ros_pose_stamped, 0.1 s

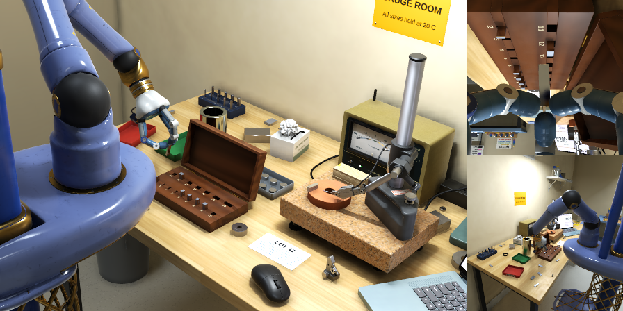R 381 108 115, 1 -67 -74, 87 -36 33, 8, tips 0 -13 132, 12 6 133, -8 5 131. Base. Camera -621 -1068 942, 63 60 -48, 70 -71 3
pose: {position: {x: 0.3808, y: 0.1076, z: 0.1145}, orientation: {x: 0.806, y: 0.471, z: -0.178, w: 0.310}}
gripper: {position: 0.0081}
thumb: {thumb_x: 0.0000, thumb_y: -0.0133, thumb_z: 0.1324}
index: {index_x: 0.0115, index_y: 0.0061, index_z: 0.1325}
middle: {middle_x: -0.0084, middle_y: 0.0049, middle_z: 0.1305}
base: {forward: 0.0000, left: 0.0000, turn_left: 0.000}

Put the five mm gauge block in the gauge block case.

pose: {position: {x: 0.3536, y: 0.0615, z: 0.1049}, orientation: {x: 0.806, y: 0.471, z: -0.179, w: 0.311}}
gripper: {position: 0.0050}
thumb: {thumb_x: 0.0000, thumb_y: -0.0114, thumb_z: 0.1312}
index: {index_x: 0.0092, index_y: 0.0043, index_z: 0.1304}
middle: {middle_x: -0.0088, middle_y: 0.0053, middle_z: 0.1301}
base: {forward: -0.0001, left: 0.0000, turn_left: 0.000}
